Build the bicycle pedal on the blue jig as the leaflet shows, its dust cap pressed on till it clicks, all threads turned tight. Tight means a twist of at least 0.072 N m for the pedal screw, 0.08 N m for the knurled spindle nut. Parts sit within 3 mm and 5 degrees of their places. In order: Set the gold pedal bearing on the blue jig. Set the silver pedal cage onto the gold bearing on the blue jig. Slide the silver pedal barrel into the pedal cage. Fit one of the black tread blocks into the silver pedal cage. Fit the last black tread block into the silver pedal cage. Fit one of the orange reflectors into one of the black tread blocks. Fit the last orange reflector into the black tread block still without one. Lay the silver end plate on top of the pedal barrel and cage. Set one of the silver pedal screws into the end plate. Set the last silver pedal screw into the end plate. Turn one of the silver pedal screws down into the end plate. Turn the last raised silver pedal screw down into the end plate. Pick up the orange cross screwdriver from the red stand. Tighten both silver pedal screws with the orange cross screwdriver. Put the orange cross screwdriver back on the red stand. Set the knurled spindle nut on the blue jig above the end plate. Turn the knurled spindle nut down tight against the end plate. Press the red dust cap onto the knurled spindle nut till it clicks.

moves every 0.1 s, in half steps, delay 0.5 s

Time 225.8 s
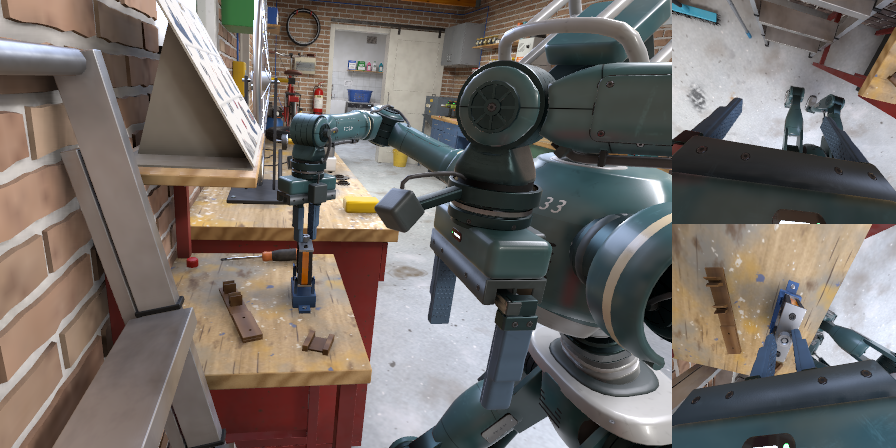C518 R490577455501600500569500572023e531524517 L532556333499600500487500599110e593500288

R500500500500478500500
R500500500500566500500
R500500500500610500500e501488496
R500500500500618500500
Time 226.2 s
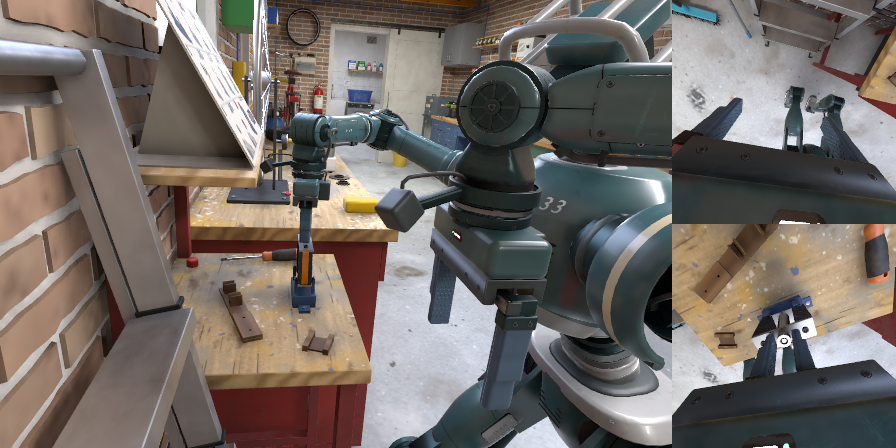C518 R490577455501600500489500599023e530526518 L532556333499600500487500599110e593500288

R500500500500620500500
R500500500500620500500e503486497
R500500500500618500500
R500500500500620500500
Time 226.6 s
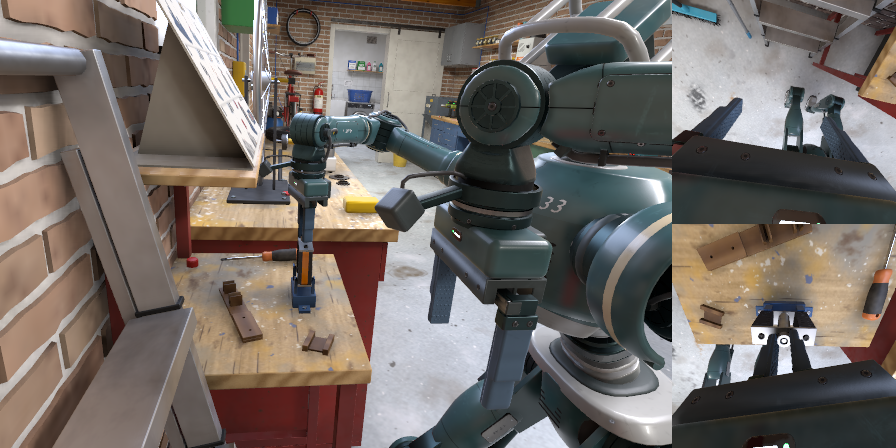C518 R490577455501600500471500596017e530527518 L532556333499600500487500599110e593500288

R500500500500620500500
R500500500500618500500e503486497
R500500500499618499500
R500500500500604500510
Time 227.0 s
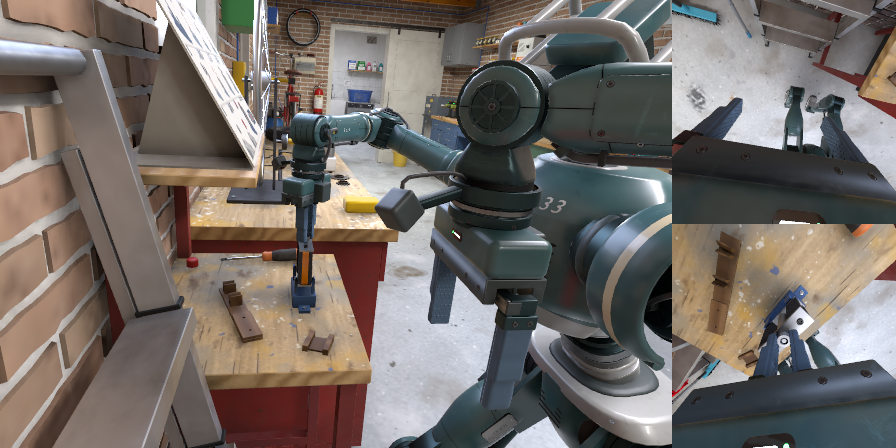C518 R490578455501600500555500583017e531524518 L532556333499600500487500599110e593500288

R499500499500522500506
R499500499500432500500e499502499
R500500500500390500500
R500500500500382500500
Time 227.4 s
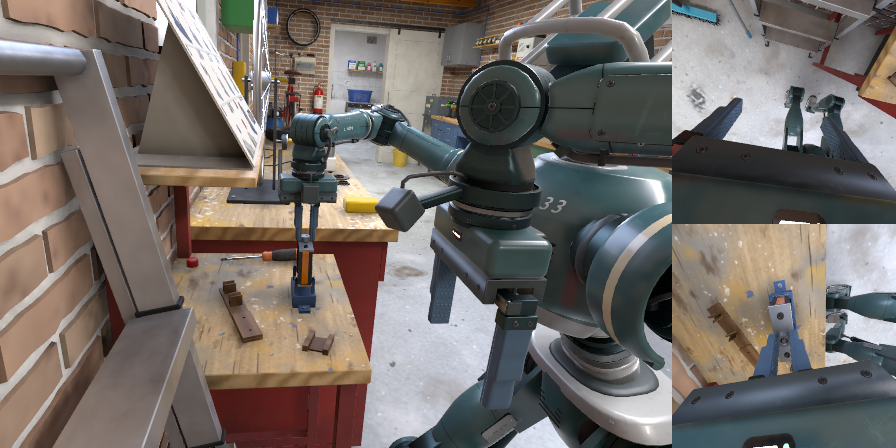C518 R490578455501600500599499510017e531522517 L532556333499600500487500599110e593500288

R501500501500380500500
R500500500500380500500e499508501
R500500500500380500500
R500500500500382500500
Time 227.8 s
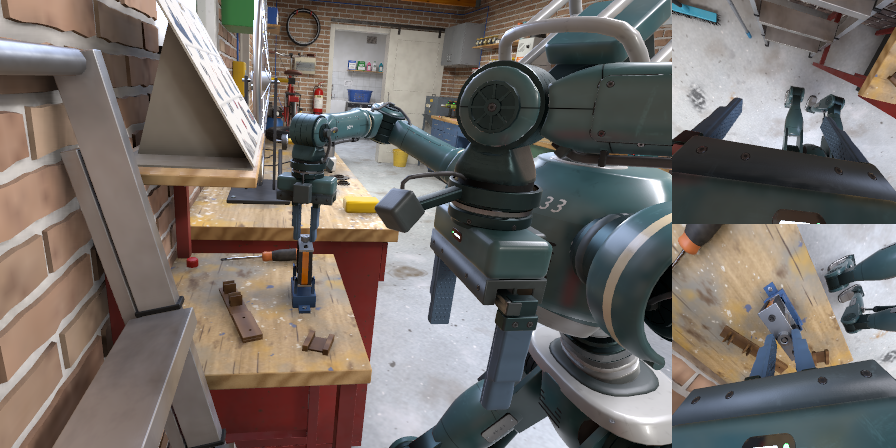C518 R490578455501600500600499492023e531522517 L532556333499600500487500599110e593500288

R500500500500382500500e497506500
R500500500500382500500
R501500499500382500500
R500502500500388500500
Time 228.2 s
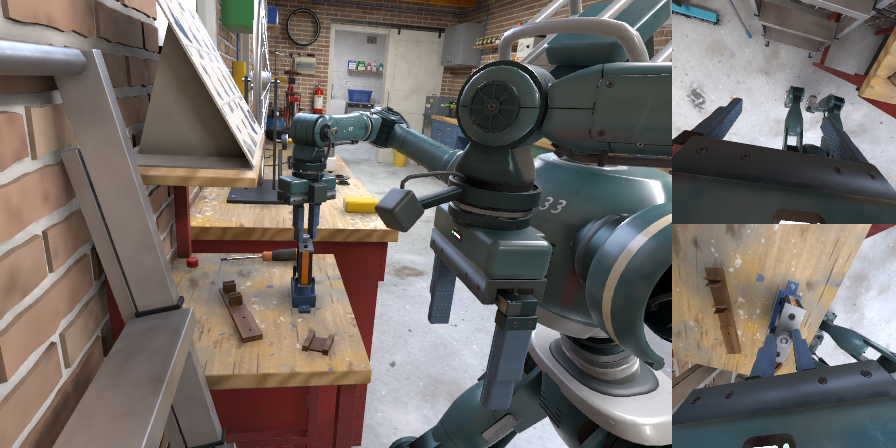C518 R490578455501600500570500572023e531524518 L532556333499600500487500599110e593500288

R500500500500430500500
R501500501500474500500e500494497
hold
R500500500
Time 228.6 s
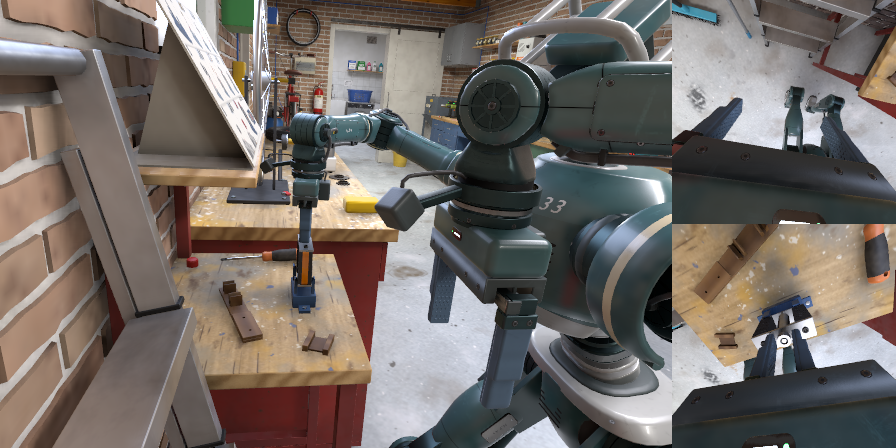C518 R490577455501600500490500599023e530526518 L532556333499600500487500599110e593500288

R500500500500510500477
R500500500500550500500
R500500500501594501500
R500500500500616500500e503492500
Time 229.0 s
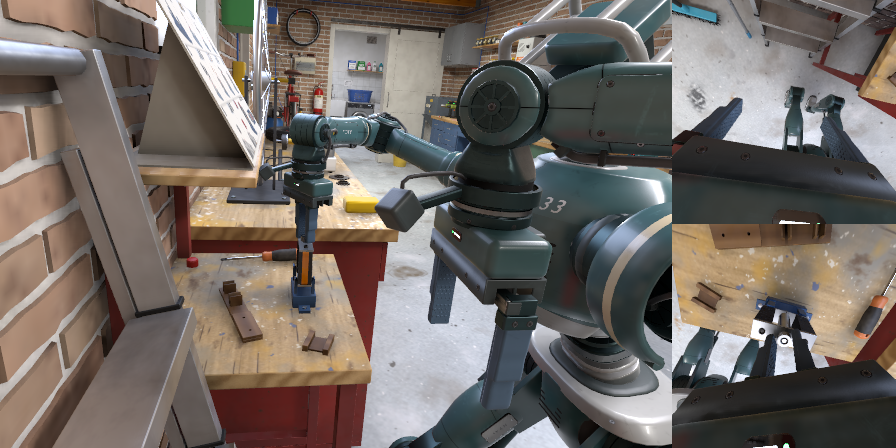C518 R490578455501600500440501580023e530528518 L532556333499600500487500599110e593500288

R500500500500618500500
R500500500500618500500e503486497
R500500500500620500500
R500500500500620500500
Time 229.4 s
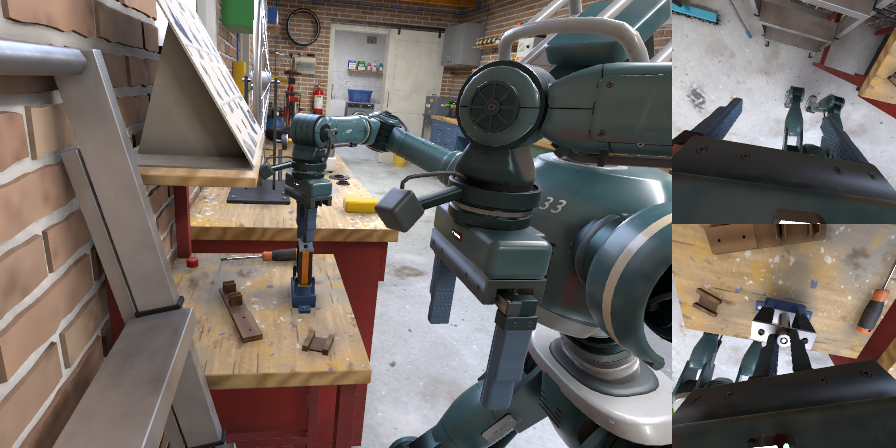C518 R490578455501600500452501588017e530527518 L532556333499600500487500599110e593500288

R499500501500618500500e503488497
R499500501500620500500
R499500501500622500500
R499500501500618500500e504488499
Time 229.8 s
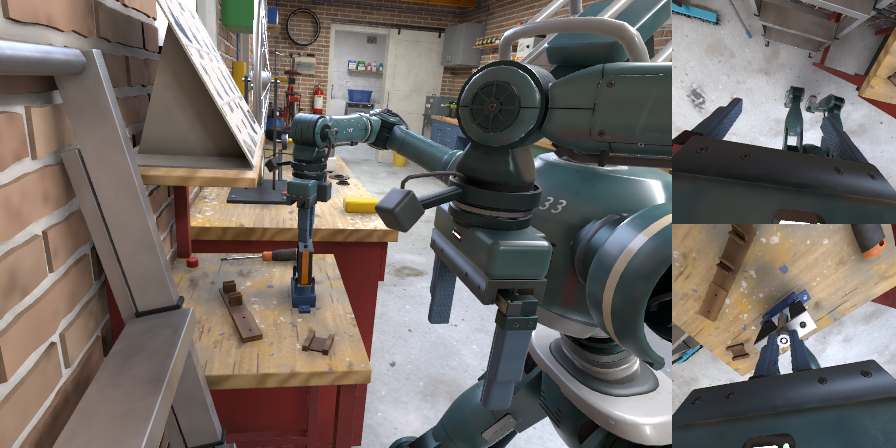C518 R490578455501600500536500593017e530525518 L532556333499600500487500599110e593500288

R499500501500604500510
R499500501500522500506
R500500500500432500500
R500500500500390500500e497510503
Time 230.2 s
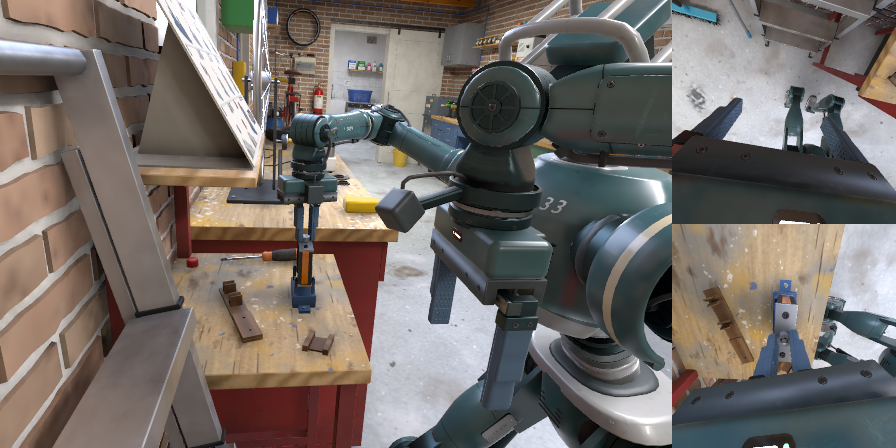C518 R490578455501600500595499531017e531523517 L532556333499600500487500599110e593500288

R500500500500382500500
R500500500500382500500e499506501
R501500499500380500500
R501500499500380500500
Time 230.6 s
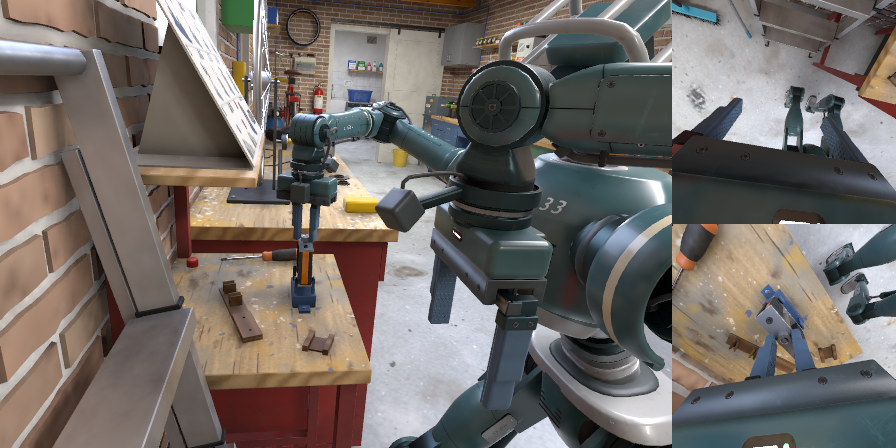C518 R490578455501600500596499473026e531521517 L532556333499600500487500599110e593500288

R500500500500382500500e497508500
R500500500500382500500
R500500500500380500500
R500500500500380500500
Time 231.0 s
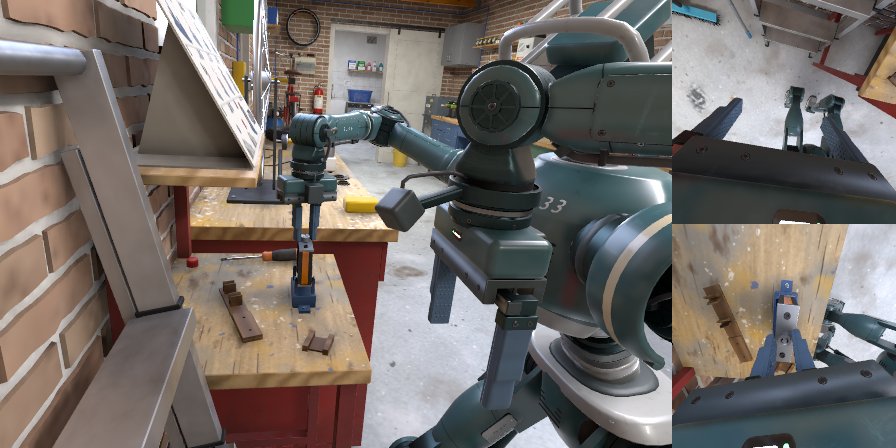C518 R490578455501600500584499554023e531524517 L532556333499600500487500599110e593500288

R500500500500396500477e499506501
R500500500500480500500
R500500500500568500500
R500500500500610500500e503488497
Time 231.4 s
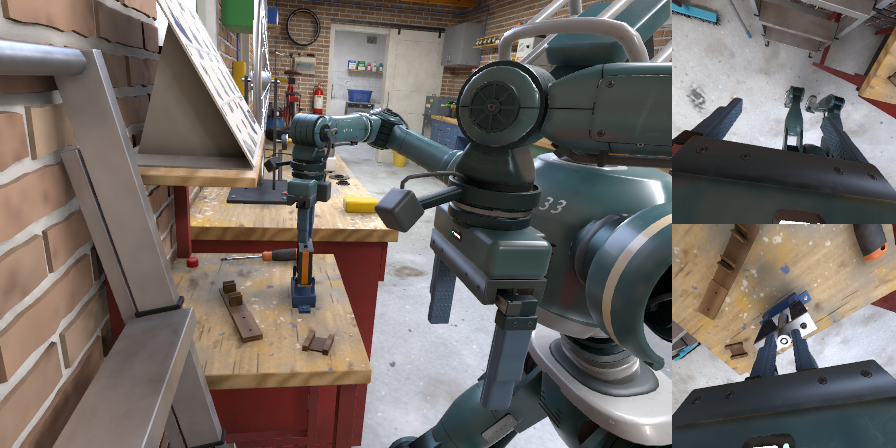C518 R490578455501600500511500599023e530526518 L532556333499600500487500599110e593500288

R500500500500618500500
R500500500500618500500
R500500500500620500500e503490500
R500500500500620500500
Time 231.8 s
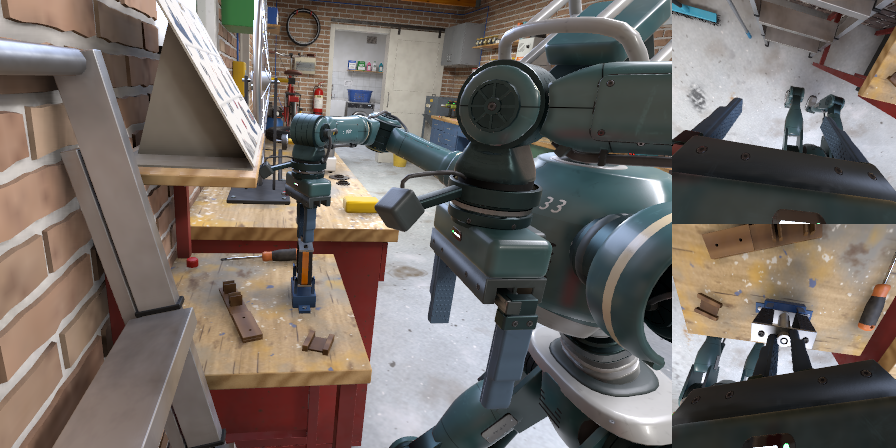C518 R490578455501600500454501589018e530527518 L532556333499600500487500599110e593500288

R500500500500620500500e503486497
R500500500500620500500
R500500500500620500500
R500500500499620499500e503488497
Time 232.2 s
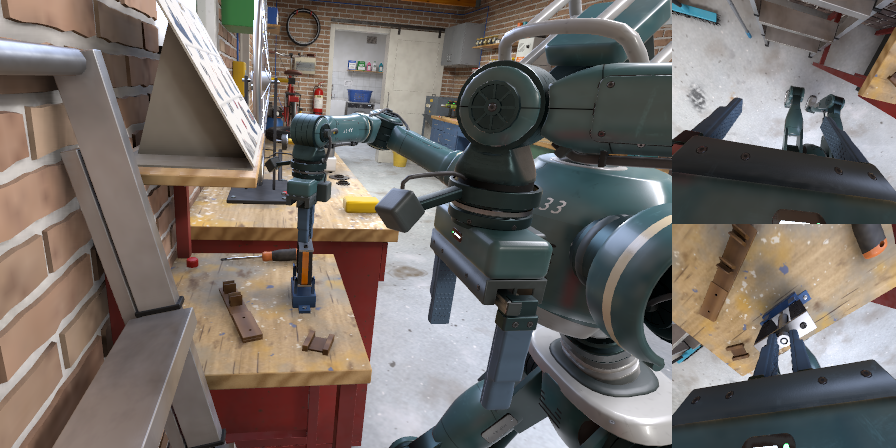C518 R490578455501600500535500593017e530526518 L532556333499600500487500599110e593500288

R500500500500602500510
R500500500500522500506
R500500500500432500500
R499500501500390500500e499508501
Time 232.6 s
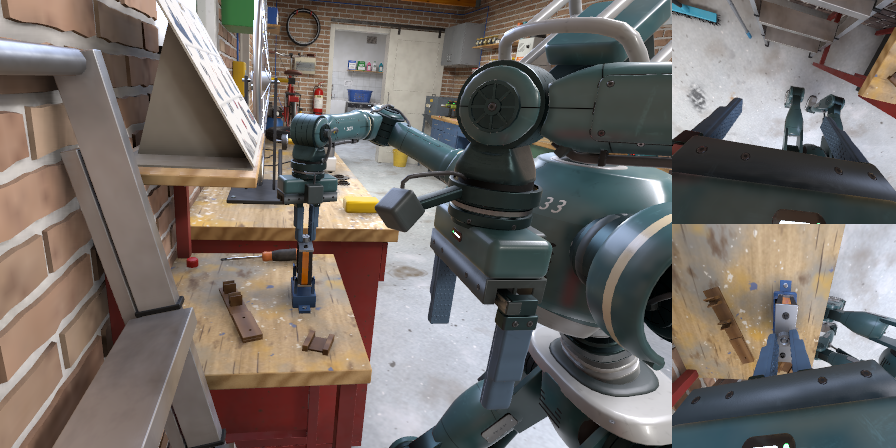C518 R490578455501600500595499531017e531523517 L532556333499600500487500599110e593500288

R500500500500380500500
R500500500500380500500
R500502500500380500500e497506500
R500500500500382500500
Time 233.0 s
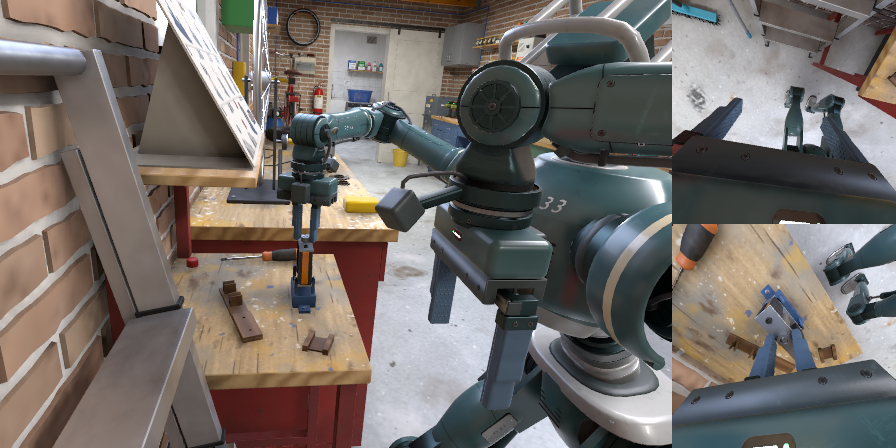C518 R490578455501600500596499474023e531521517 L532556333499600500487500599110e593500288

R501498499500380500500
R500500500500380500500
R500502500500380500500e497508500
R500500500500380500500
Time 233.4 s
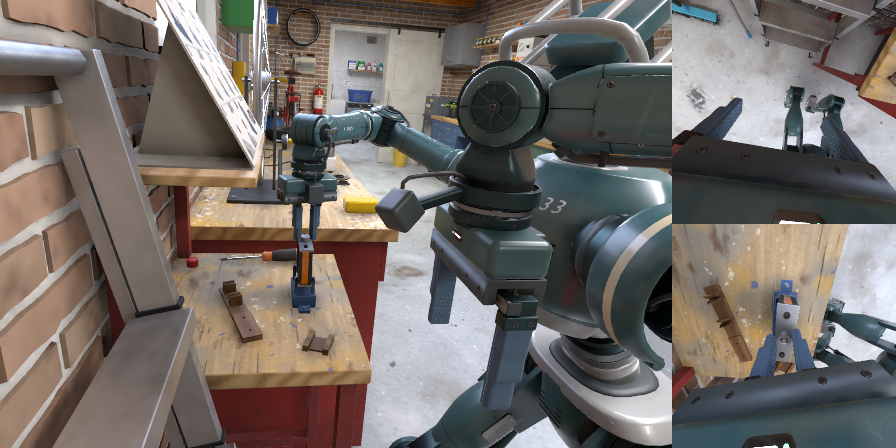C518 R490578455501600500584500555023e531524518 L532556333499600500487499599110e593500288

R500500500500396500477
R500500500500478500500
R500500500500566500500e501492499
R500500500500610500500
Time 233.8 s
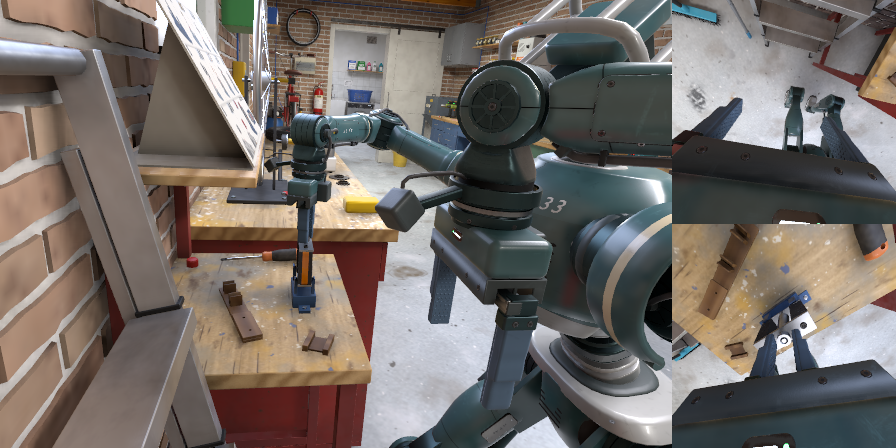C518 R490578455501600500512500599023e530526518 L532556333499600500487500599110e593500288

R500500500500620500500
R500500500500620500500e503488497
R500500500501620499500
R500500500500618500500
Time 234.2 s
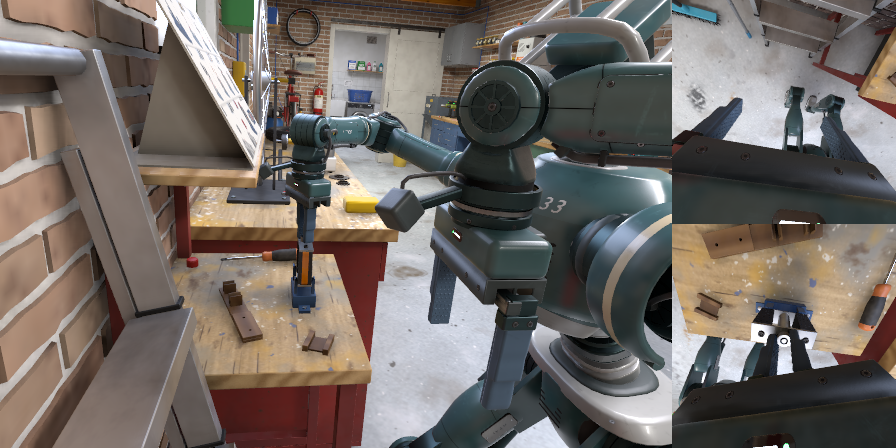C518 R490578455501600500454501589017e530528518 L532556333499600500487500599110e593500288

R500500500500618500500e503486497
R500500500500622500500
R500500500500620500500
R500500500500618500500e503488497
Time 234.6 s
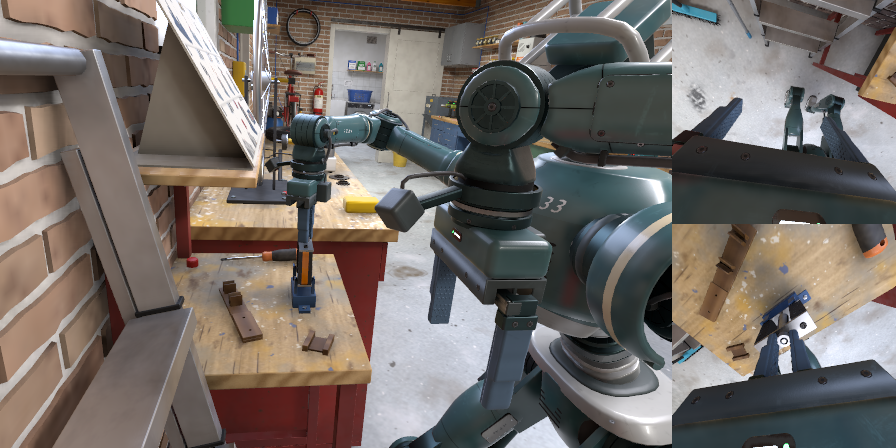C518 R490578455501600500536500593017e530525518 L532556333499600500487500599110e593500288

R500500500500602500510
R500500500500520500506
R500500500500432500500
R499500501500388500500e497508500
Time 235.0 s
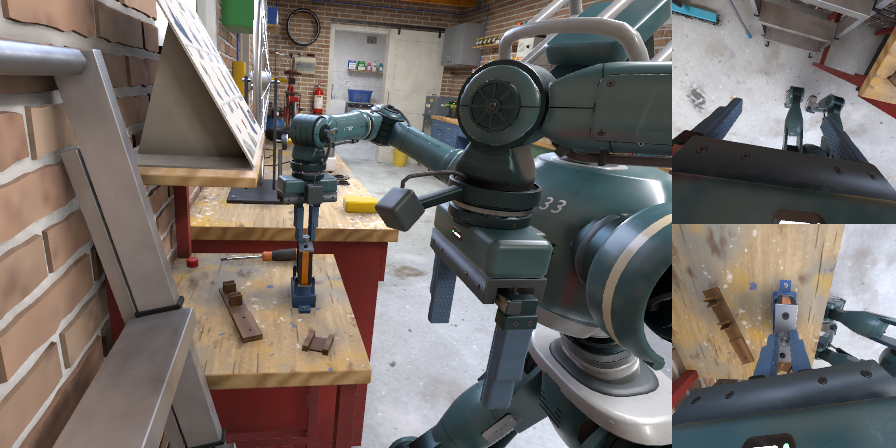C518 R490578455501600500595499531017e531523517 L532556333499600500487500599110e593500288

R500500500500380500500
R500500500500380500500
R500500500500380500500e496512501
R500500500500380500500
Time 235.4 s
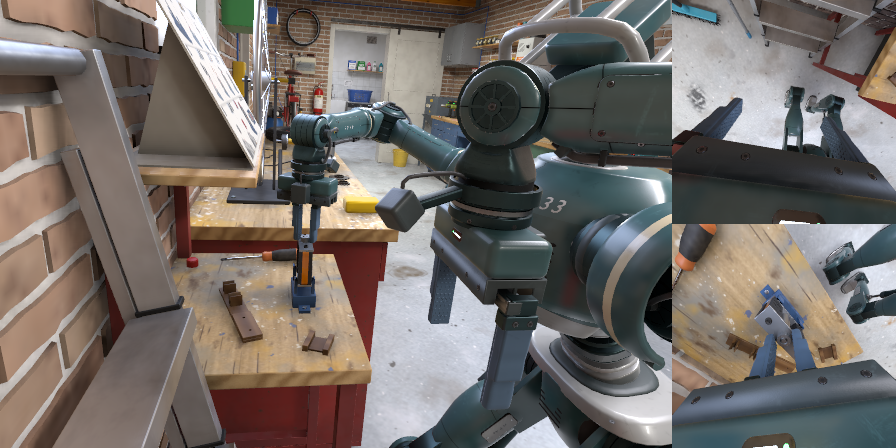C518 R490578455501600500596499473023e531522517 L532556333499600500487500599110e593500288

R500500500500380500500e497506500
R500502500500380500500
R500500500500380500500
R500500500500382500500e497508500
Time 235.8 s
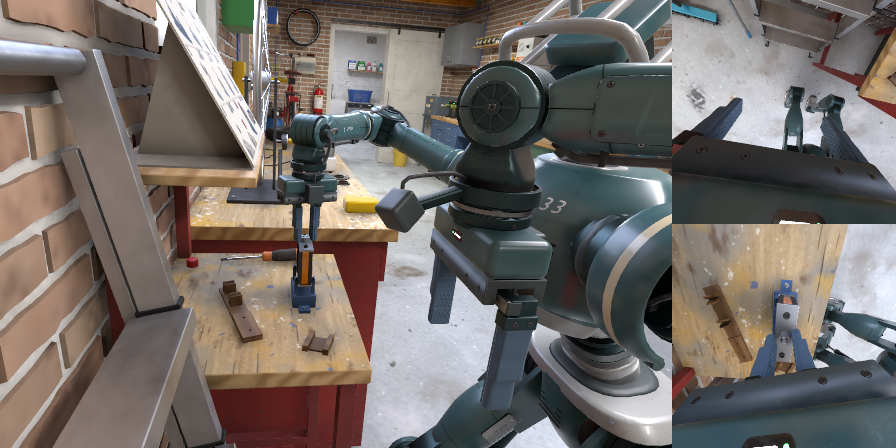C518 R490578455501600500584499554023e531524518 L532556333499600500487500599110e593500288

R500500500501390501500
R500500500501430501500
R500500500500474500500
hold
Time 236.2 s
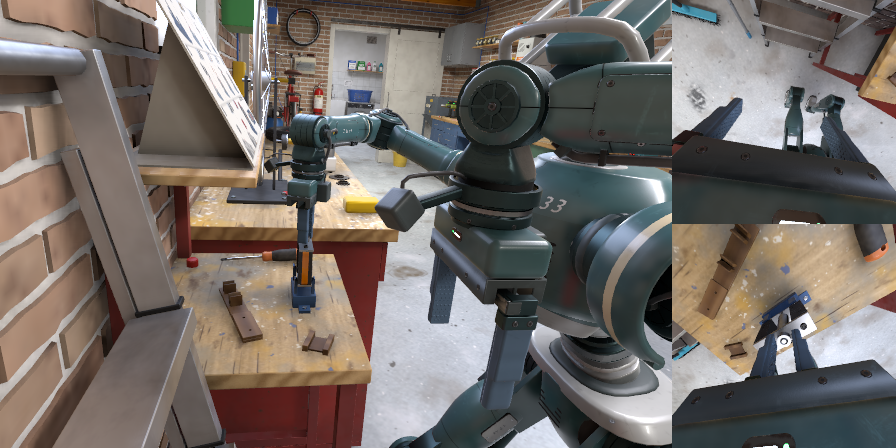C518 R490578455501600500511500599023e530526518 L532556333499600500487500599110e593500288

hold
R500500500500550500478
R500500500500600500500e503492500
R500500500500618500500
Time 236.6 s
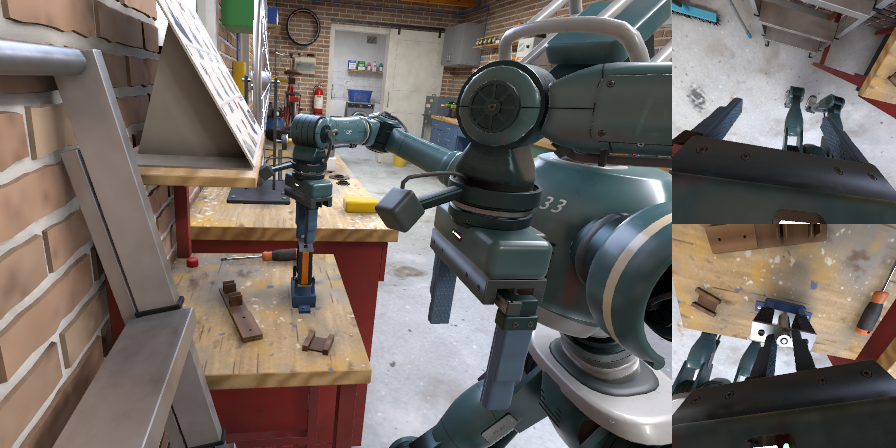C518 R490578455500600500442500581023e530528518 L532556333499600500487500599110e593500288

R500500500500620500500e504486499
R500500500499620499500
R500500500500618500500
R500500500500618500500e503486497
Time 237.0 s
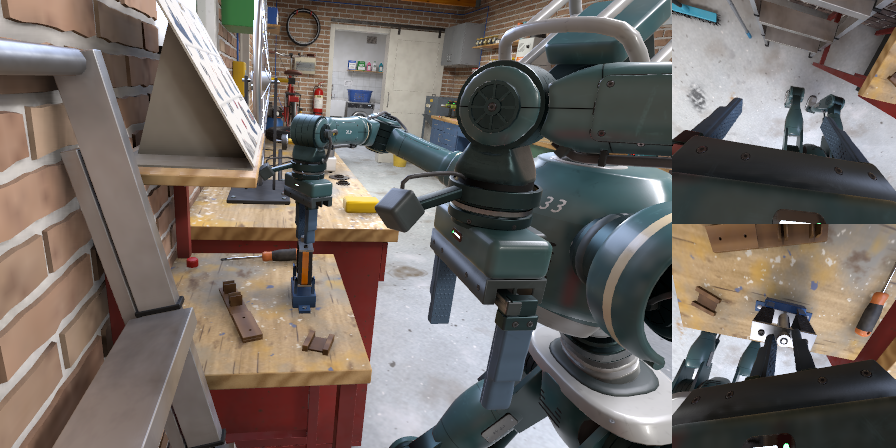C518 R490578455500600500451500587021e530528518 L532556333499600500487500599110e593500288

R500500500500618500500
R500500500500618500500
R500500500500618500500
R500500500500620500500e504486499
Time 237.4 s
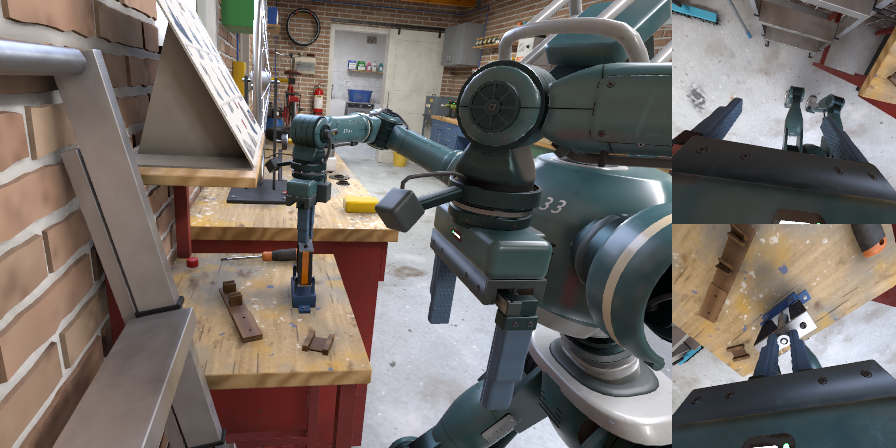C518 R490578455501600500537500593017e530525518 L532556333499600500487500599110e593500288

R500500500500602500510
R500500500500520500506
R500500500500432500500
R499500501500390500500e499508501
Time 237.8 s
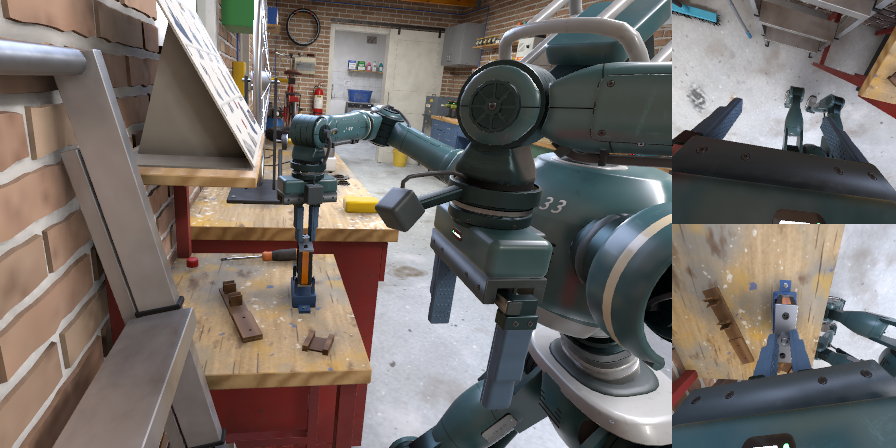C518 R490578455501600500595499531017e531523517 L532556333499600500487500599110e593500288

R500500500500382500500
R501500499500382500500
R500500500500380500500e497510503
R500500500500380500500
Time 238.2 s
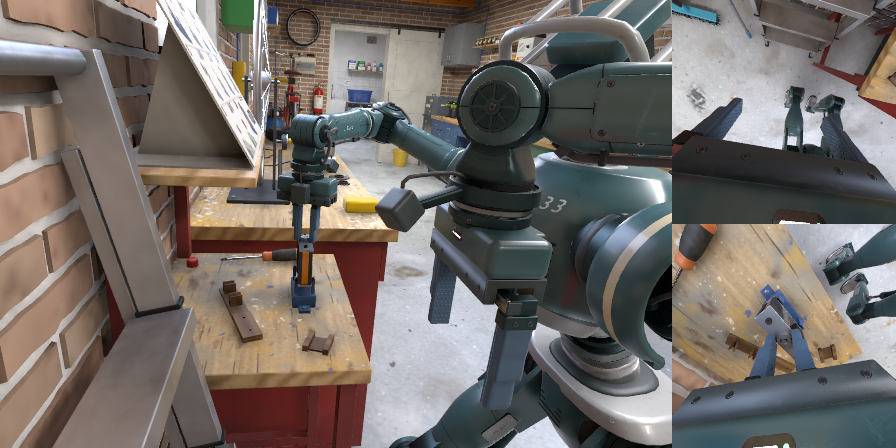C518 R490578455501600500596499474023e531522517 L532556333499600500487500599110e593500288

R500500500500380500500
R500502500500382500500e499508501
R500500500500380500500
R500500500500380500500
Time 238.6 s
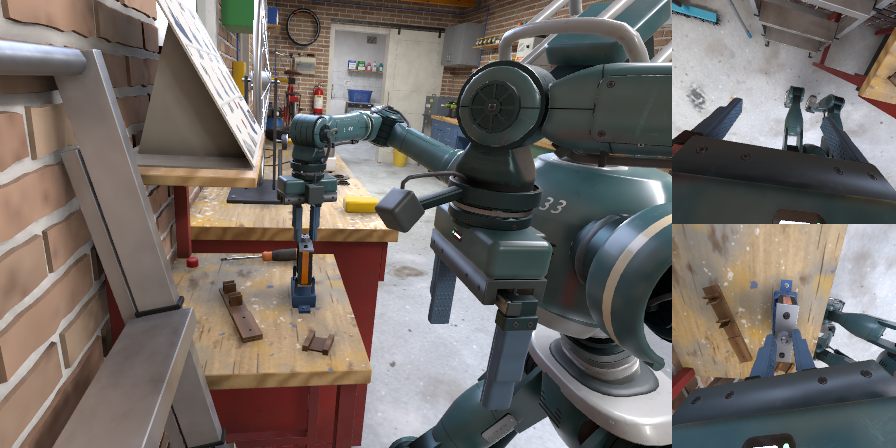C518 R490578455501600500584499554023e531524517 L532556333499600500487499599110e593500288

R500500500500398500477
R500500500500480500500e501494499
R500500500500566500500
R500500500500610500500
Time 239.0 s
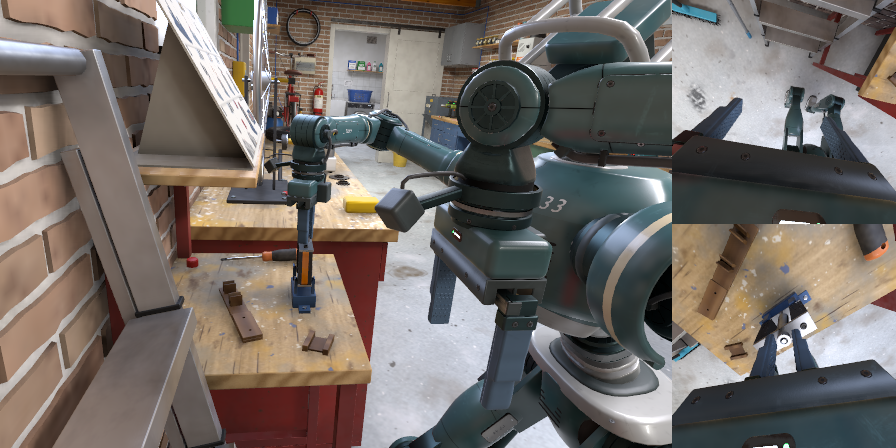C518 R490578455501600500512500599023e530526518 L532556333499600500487500599110e593500288

R500500500500620500500
R500500500500620500500e503486497
R500500500500620500500
R500500500500620500500
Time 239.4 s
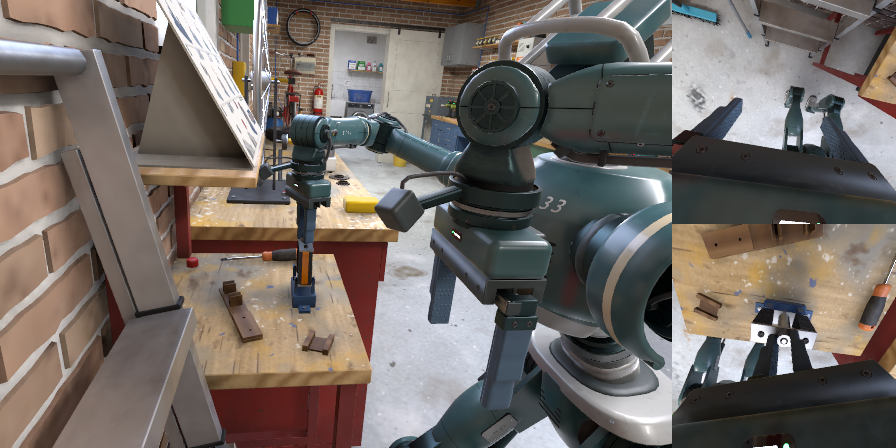C518 R490578455501600500454500589018e530527518 L532556333499600500487500599110e593500288

R500500500500622500500
R500500500500622500500e504486499
R499500501500622500500
R499500501500620500500
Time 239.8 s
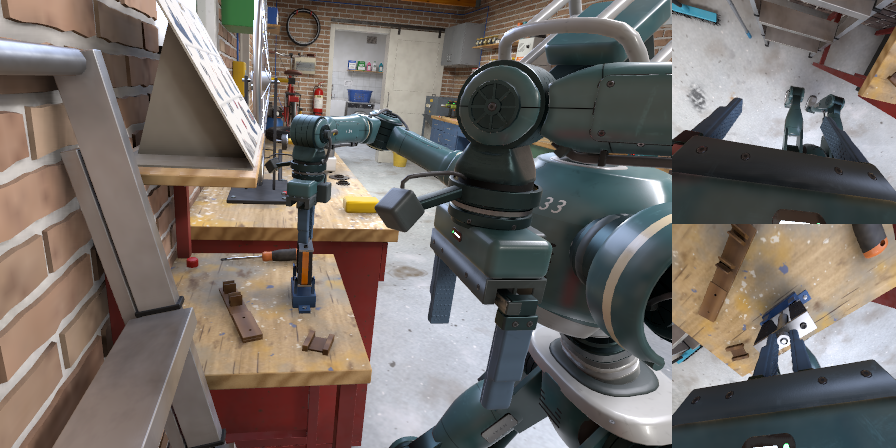C518 R490578455501600500536500593017e530525518 L532556333499600500487500599110e593500288

R500500500500614500500e504488499
R499498499500574500500
hold
hold
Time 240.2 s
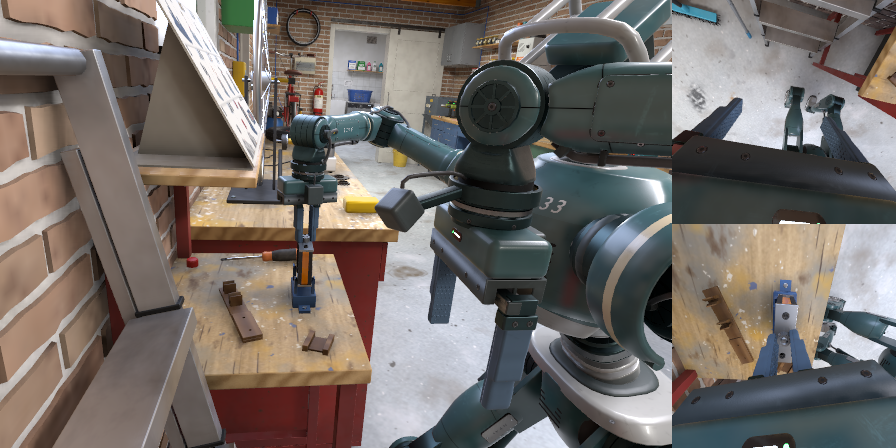C518 R490578455501600500595499532018e531523517 L532556333499600500487500599110e593500288

hold
R500498500499502501514
hold
R500500500500500500500
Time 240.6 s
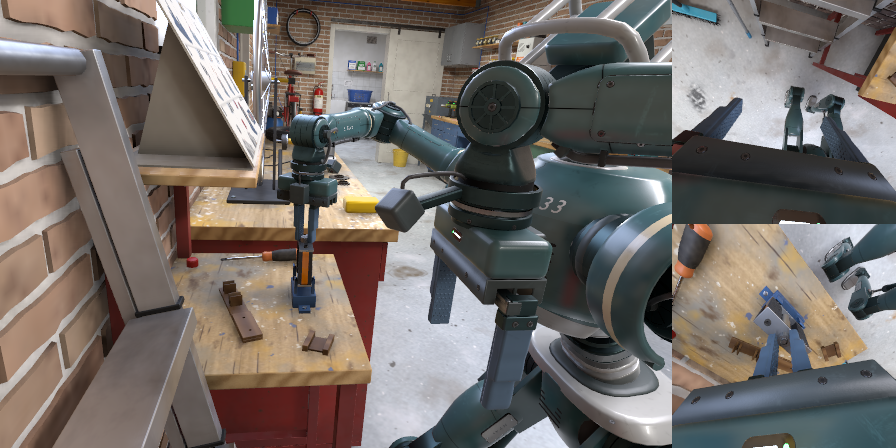C518 R490578455501600500591499459017e531521517 L532556333499600500487500599110e593500288

hold
hold
hold
R500494500500500508500
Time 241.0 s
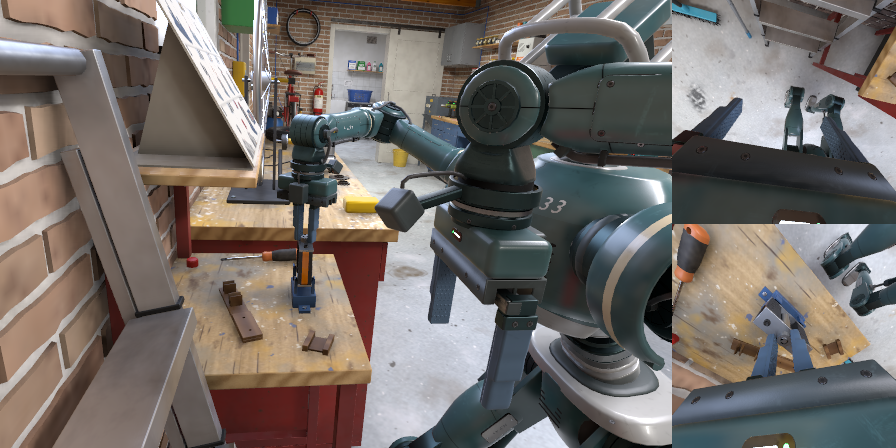C518 R490578455501600499590499457025e531521517 L532556333499600500487500599110e593500288

R500486500498500516500
R501480504497502520500
R501480510497504520513
R502482531496508515500
R501486552493510510500
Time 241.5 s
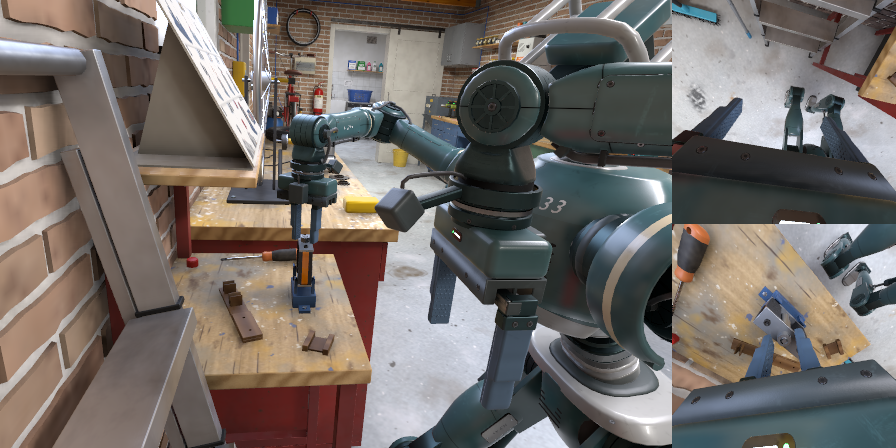C518 R490578455501600500591499458031e531521517 L532556333499600500487500599110e593500288

R492496575490514510500
R480510586490518513500
R462528582490520513500
R447544569490520510500
